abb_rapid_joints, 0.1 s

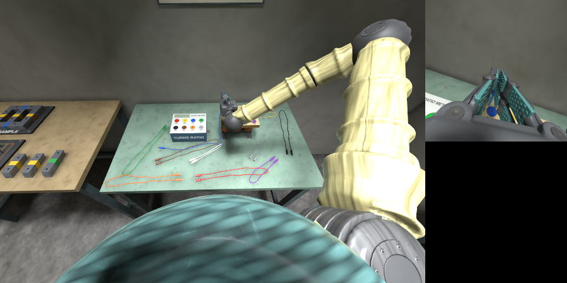R joints 111 44 33 122 -9 78 133, 801 -283 261, 98 -14 -14, -14 -99 0, 5. Torso joints 788. Base. Head -16 53. Camera 122 -21 808, 58 -17 -80, -28 -96 0
MoveAbsJ [111.3,44.5,33.1,121.7,-9.0,78.1,132.5], vmax, fine, tool0;
g_MoveTo 5.3;
Set_torso [788.0];
Set_base [0.0,0.0,0.0];
Set_head [-16.0,53.0];

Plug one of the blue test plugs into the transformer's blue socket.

MoveAbsJ [106.9,42.7,34.3,118.3,-10.7,87.3,134.6], vmax, fine, tool0;
g_MoveTo 0.4;
Set_head [-15.9,52.9];
